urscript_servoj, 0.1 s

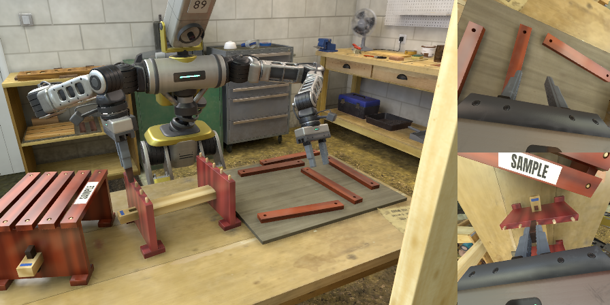R joints 83 55 -67 94 -91 102 118, 478 -290 225, 6 8 -99, -98 -16 -7, 11. L joints 72 73 -83 116 -122 63 59, 473 318 107, 48 0 -87, 12 -99 7, 46. Torso joints 325. Base. Camera 1318 -362 580, -85 36 -38, 39 92 -2
servoj([1.4543, 0.9650, -1.1650, 1.6333, -1.5944, 1.7859, 2.0614]) # right
rq_move(230) # right
servoj([1.2599, 1.2690, -1.4547, 2.0293, -2.1215, 1.1035, 1.0211]) # left
rq_move(147) # left
set_torso([0.325])
set_base([0.000, 0.000, 0.0000])

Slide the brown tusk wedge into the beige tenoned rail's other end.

servoj([1.4042, 0.9649, -1.1923, 1.5906, -1.6105, 1.7695, 2.0701]) # right
rq_move(255) # right
servoj([1.1777, 1.3712, -1.4848, 2.0438, -2.2839, 0.9426, 0.9900]) # left
